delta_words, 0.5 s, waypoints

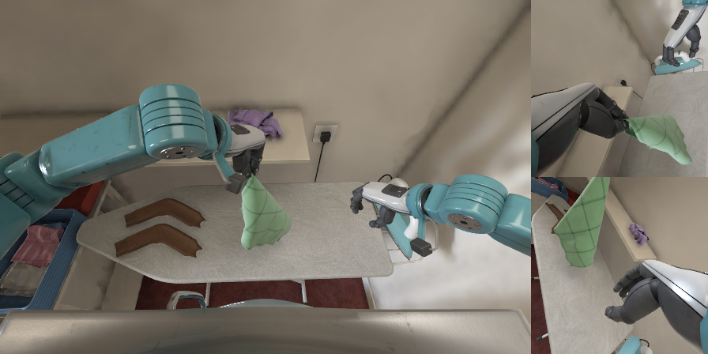R 235 507 250, -1 100 0, -58 0 81, 31, tips 15 24 125, 21 70 126, 4 70 126. L -33 379 285, 0 100 0, -56 0 -83, 0, tips 15 -41 124, 21 -48 125, 4 -45 124. Base. Head 0 54. Camera 1698, 0 81 58, 100 0 0

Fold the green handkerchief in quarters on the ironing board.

R left 3 up 1 tipaway 0 open 1t500499500i500500500m500501500 L left 3 near 1 tipaway 0 open 1t505470485i497521489m501508494 B500500500
